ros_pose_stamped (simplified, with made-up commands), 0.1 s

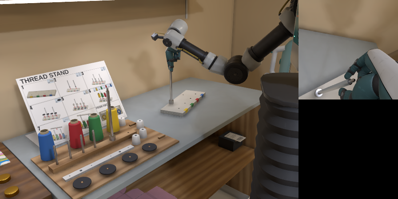R 541 -418 212, 0 0 -100, 42 -91 0, 10, tips 15 28 124, 16 63 125, 6 44 64, -10 42 58, -22 40 52. Base. Camera 232 861 523, 30 -89 -34, -95 -30 -5
pose: {position: {x: 0.5408, y: -0.4179, z: 0.2117}, orientation: {x: -0.977, y: -0.214, z: 0.002, w: 0.000}}
gripper: {position: 0.0104}
thumb: {thumb_x: 0.0150, thumb_y: 0.0284, thumb_z: 0.1242}
index: {index_x: 0.0160, index_y: 0.0634, index_z: 0.1250}
middle: {middle_x: 0.0064, middle_y: 0.0442, middle_z: 0.0644}
ring: {ring_x: -0.0101, ring_y: 0.0416, ring_z: 0.0576}
little: {little_x: -0.0217, little_y: 0.0404, little_z: 0.0521}
base: {forward: 0.0000, left: 0.0000, turn_left: 0.000}

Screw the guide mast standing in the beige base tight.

pose: {position: {x: 0.5406, y: -0.4191, z: 0.2128}, orientation: {x: -0.896, y: -0.444, z: 0.002, w: 0.001}}
gripper: {position: 0.0098}
thumb: {thumb_x: 0.0150, thumb_y: 0.0294, thumb_z: 0.1242}
index: {index_x: 0.0155, index_y: 0.0645, index_z: 0.1254}
middle: {middle_x: 0.0064, middle_y: 0.0422, middle_z: 0.0694}
ring: {ring_x: -0.0101, ring_y: 0.0406, ring_z: 0.0606}
little: {little_x: -0.0217, little_y: 0.0394, little_z: 0.0551}
